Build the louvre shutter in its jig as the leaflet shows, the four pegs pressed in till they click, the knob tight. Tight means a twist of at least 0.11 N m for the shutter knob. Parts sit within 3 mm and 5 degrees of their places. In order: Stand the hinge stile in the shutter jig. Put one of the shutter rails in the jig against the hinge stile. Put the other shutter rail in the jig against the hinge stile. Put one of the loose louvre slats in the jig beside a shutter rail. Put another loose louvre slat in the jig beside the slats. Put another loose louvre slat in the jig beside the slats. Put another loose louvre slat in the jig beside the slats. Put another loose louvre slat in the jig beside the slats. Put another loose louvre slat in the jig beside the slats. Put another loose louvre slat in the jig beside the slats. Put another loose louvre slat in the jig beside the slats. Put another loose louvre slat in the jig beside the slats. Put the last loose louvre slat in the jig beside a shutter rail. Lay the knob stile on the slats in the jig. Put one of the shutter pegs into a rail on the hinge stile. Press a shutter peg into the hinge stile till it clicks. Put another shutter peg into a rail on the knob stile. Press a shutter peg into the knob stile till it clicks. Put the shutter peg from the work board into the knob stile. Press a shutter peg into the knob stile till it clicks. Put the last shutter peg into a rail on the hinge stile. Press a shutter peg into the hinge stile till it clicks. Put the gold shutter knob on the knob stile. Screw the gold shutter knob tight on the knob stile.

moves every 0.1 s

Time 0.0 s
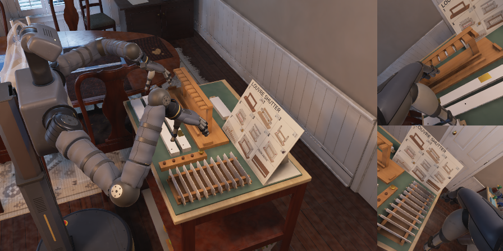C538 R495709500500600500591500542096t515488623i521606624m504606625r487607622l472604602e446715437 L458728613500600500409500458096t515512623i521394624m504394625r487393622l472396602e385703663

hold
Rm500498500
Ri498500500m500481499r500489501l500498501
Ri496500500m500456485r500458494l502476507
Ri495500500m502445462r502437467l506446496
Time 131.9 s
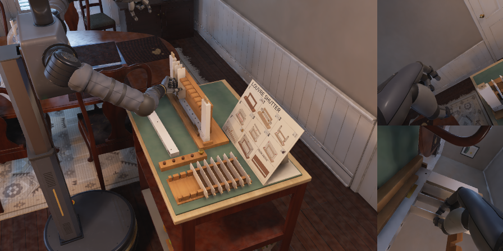C538 R480759655586534539460494592000t515539624i516555625m507545563r490543556l478542551e450707543 L436672691531594515416535457043t515493624i515414625m506457574r490460566l478461559e333656714

hold
Rt502509497i502491497
Rt501503499i501497499
Rt500499500i500501500
Rt500498500i499502500
Rt500497500i499503500
Rt500497500i499503500
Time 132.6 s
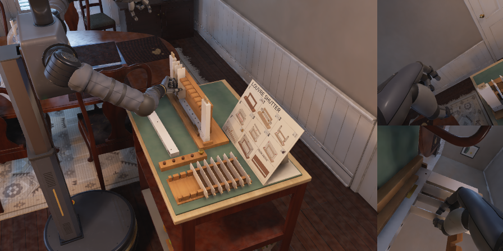C538 R480759655586534539460494592000t515537624i516558625m507545563r490543556l478542551e450707543 L436672691531594515416535457043t515493624i515414625m506457574r490460566l478461559e333656714

hold
Rt500497500i500502500m500501503r500498503l500499504
Rm500499504r500499503l500499503
R496499498i500501500m499499508r500498507l501498506
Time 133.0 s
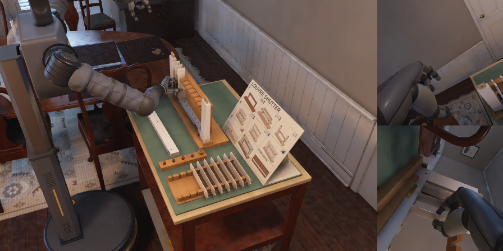C538 R480759655586534539460494592004t515533624i516561625m507545565r490542559l478541554e450707543 L436672691531594515416535457043t515493624i515414625m506457574r490460566l478461559e333656714

R491498496t500499500i500501500r500500504l501499503
R484499493r500500504l500500503
R479499492500501501500m500500502r500500502l500500502e501500494
R482498491499506505500m500500502r500500502
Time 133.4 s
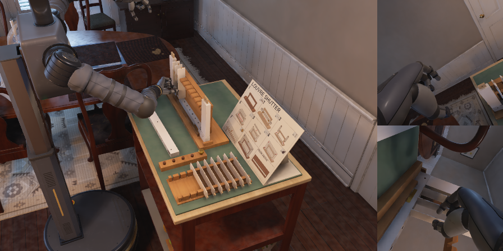C538 R474759652586534539461494592005t515533624i516562625m506544571r490541564l478540558e450707540 L436672691531594515416535458043t515493624i515414625m506457574r490460566l478461559e333656714

R489496490498512509500m500500502
R494496487498514512500m500500502r500500501l501500501
R497494483498515512500r500499501
R501493477498515512500
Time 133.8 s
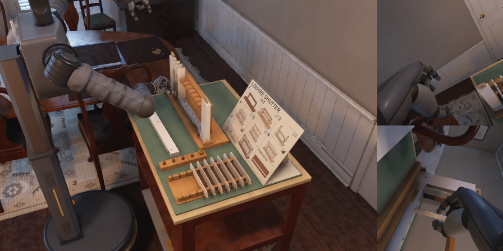C538 R471758646585549521480492598005t515532624i516562625m506543574r490541565l479539559e451706539 L436672691531594515416535457043t515493624i515414625m506457574r490460566l478461559e333656714

R503493473499515512500r500499501e505494488
R506492469499515512500
R509492466500515512500
R511493463501514513500
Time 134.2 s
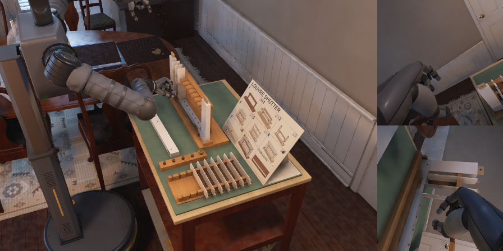C538 R473755632577564502504492600005t515532624i516562625m506543574r490540566l479539559e453704531 L436672691531594515416535458043t515493624i515414625m506457574r490460566l478461559e333656714

R513493461501514513500e505491471
R514493459502513514500e505488468
R515494458503513514500e503487465
R516496455503512514500
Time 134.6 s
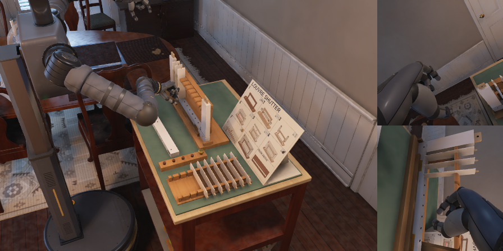C538 R478753614561578491525492596005t515532624i516562625m506543574r490540566l479539559e455699517 L436672691531594515416535458043t515493624i515414625m506457574r490460566l478461559e333656714

R517497454503512514500
R517498453504512515500
R517499452505511515500
R517501451505511515500e492479459
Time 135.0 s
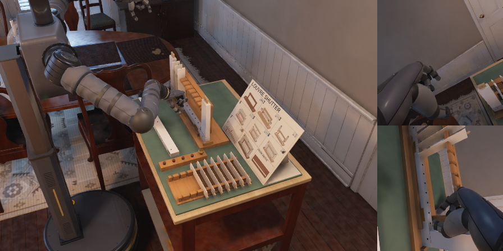C538 R484752596543589487541494591005t515532624i516562625m506543574r490540566l479539559e453693499 L436672691531594515416535458043t515493624i515414625m506457574r490460566l478461559e333656714

R517503451506511515500e490479462
R518505450506511514500e488480465
R517507449506511514500
R516508448506511514500
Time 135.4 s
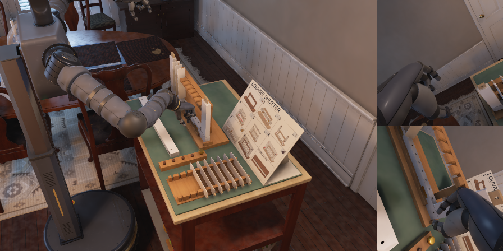C538 R492755572518598490558497581005t515532624i516562625m506543574r490540566l479539559e448684483 L436672691531594515416535457043t515493624i515414625m506457574r490460566l478461559e333656714

R515510448507511514500
R514513448507512513500
R514515448507513512500
R513516449507513512500
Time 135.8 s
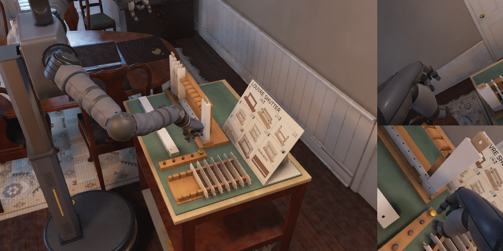C538 R498760550497600499572503570005t515532624i516562625m506543574r490540566l479539559e442678473 L436672691531594515416535458043t515493624i515414625m506457574r490460566l478461559e333656714

R511517451508514511500
R509519453508514509500
R508520455508515508500
R506520461510515506500
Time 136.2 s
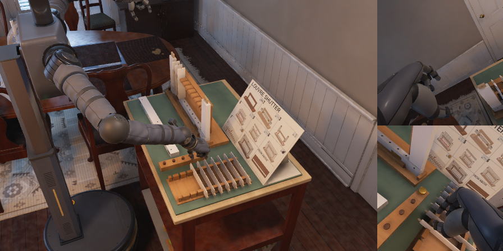C538 R502768530484598513584507554005t515532624i516562625m506543574r490540566l479539559e437677468 L436672691531594515416535458043t515493624i515414625m506457574r490460566l478461559e333656714

R504518468510515504500
R502514479509513502500
R500508489507509501500
R499504496504505500500
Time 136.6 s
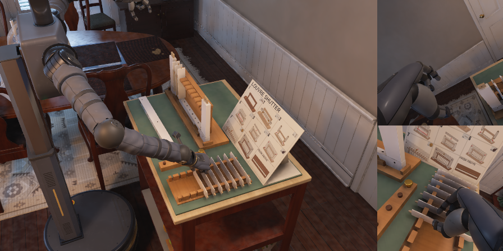C538 R503774521484594529592504538005t515532624i516562625m506543574r490540566l479539559e434680466 L436672690531594515416535458043t515493624i515414625m506457574r490460566l478461559e333656714

hold
hold
hold
R499508500501499500500
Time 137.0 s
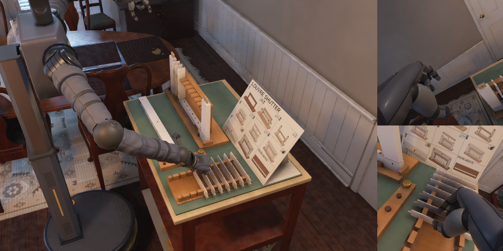C538 R503775521485594530593503537005t515532624i516562625m506543574r490540566l479539559e433680466 L436672691531594515416535457043t515493624i515414625m506457574r490460566l478461559e333656714

R499515500501499499500
R499517501
R500514501
R500511501
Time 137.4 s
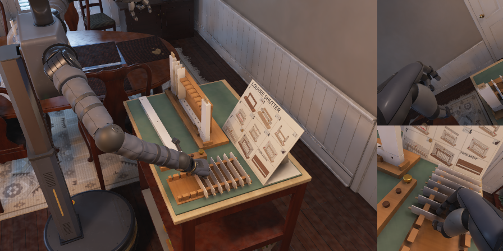C538 R503781521485594531593503537005t515532624i516562625m506543574r490540566l479539559e433686468 L436672691531594515416535458043t515493624i515414625m506457574r490460566l478461559e333656714

R500507500
R499504500e502500502
hold
hold
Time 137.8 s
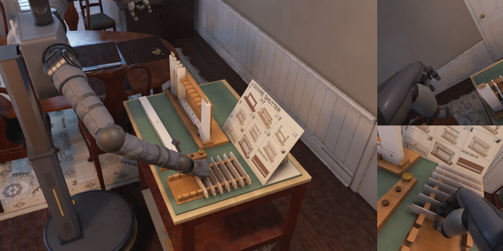C538 R503783521485594531593502537005t515532624i516562625m506543574r490540566l479539559e433687469 L436672691531594515416535458043t515493624i515414625m506457574r490460566l478461559e333656714

hold
Rt500502500i500496500
Rt500503500
Ri500495500
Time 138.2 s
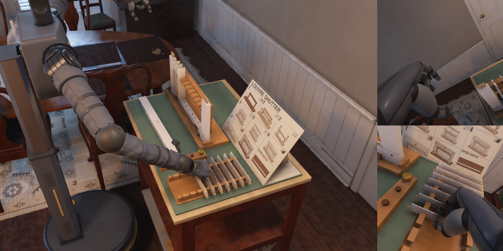C538 R503783521485594531593502537002t515534624i516559625m506543574r490540566l479539559e433687469 L436672691531594515416535458043t515493624i515414625m506457574r490460566l478461559e333656714

Rt500503500i500495500
Rt500503500i501495500
Ri501495500
Rt500499500i500498499
